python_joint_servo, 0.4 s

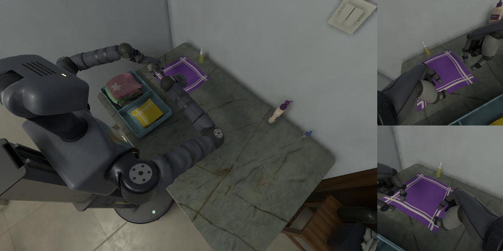R joints 67 14 -76 102 31 -79 94, 541 96 114, 5 39 -92, 100 -6 3, 10, tips 15 28 124, 15 62 125, 7 44 74, -10 40 66, -21 39 60. L joints 46 62 -48 113 69 -56 37, 529 217 114, -5 -34 -94, -98 22 -2, 8, tips 15 -31 124, 15 -64 125, 6 -44 74, -10 -40 66, -21 -39 59. Torso joints 602. Base. Camera 117 -389 876, 32 30 -90, 65 -76 -2
right.servo_j([1.166, 0.246, -1.329, 1.780, 0.546, -1.377, 1.637])
right.gripper.move(0.010)
right.move_thumb(0.015, 0.028, 0.124)
right.move_index(0.015, 0.062, 0.125)
right.move_middle(0.007, 0.044, 0.074)
right.move_ring(-0.010, 0.040, 0.066)
right.move_little(-0.021, 0.039, 0.060)
left.servo_j([0.809, 1.090, -0.836, 1.970, 1.202, -0.981, 0.649])
left.gripper.move(0.008)
left.move_thumb(0.015, -0.031, 0.124)
left.move_index(0.015, -0.064, 0.125)
left.move_middle(0.006, -0.044, 0.074)
left.move_ring(-0.010, -0.040, 0.066)
left.move_little(-0.021, -0.039, 0.059)
torso.move(0.602)
base.move(0.000, 0.000, 0.000)

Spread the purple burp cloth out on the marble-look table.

right.servo_j([1.181, 0.212, -1.310, 1.571, 0.628, -1.227, 1.472])
right.gripper.move(0.000)
right.move_thumb(0.015, 0.035, 0.124)
right.move_index(0.017, 0.054, 0.126)
right.move_little(-0.021, 0.038, 0.059)
left.servo_j([0.845, 1.025, -0.854, 1.824, 1.256, -0.996, 0.477])
left.gripper.move(0.000)
left.move_thumb(0.015, -0.037, 0.124)
left.move_index(0.016, -0.057, 0.125)
left.move_middle(0.006, -0.044, 0.075)
left.move_little(-0.022, -0.039, 0.058)
